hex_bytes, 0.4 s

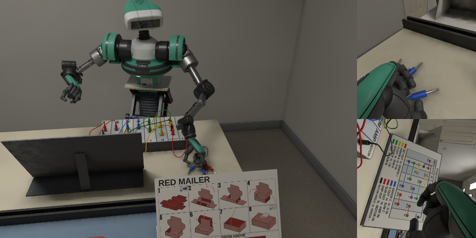R -539 651 1360, -37 59 -72, 89 -2 -46, 14, tips 17 27 106, 17 68 108, 7 44 74, -10 40 66, -22 39 60. L 66 907 1191, -29 86 -42, -88 -6 48, 14, tips 17 -26 107, 17 -68 107, 7 -44 74, -10 -40 66, -21 -39 60. Base. Camera 924, 0 48 88, 100 0 0

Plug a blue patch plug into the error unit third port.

800800800800800800D998008008008008008008008008008008008008008008007A27ED8B97D68067F8D81800800800800800800800800800800800800800800800800800800
